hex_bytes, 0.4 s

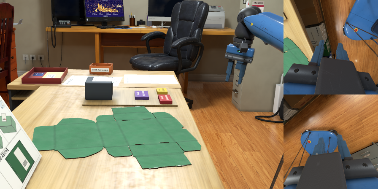R 438 282 1569, -14 99 5, 37 0 93, 34. L 347 284 1303, -13 99 5, 92 13 -37, 34. Base. Camera 421, 1 26 97, 100 -2 0

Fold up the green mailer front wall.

800800800800800800A2E800800800800800800A319F09CD9D2
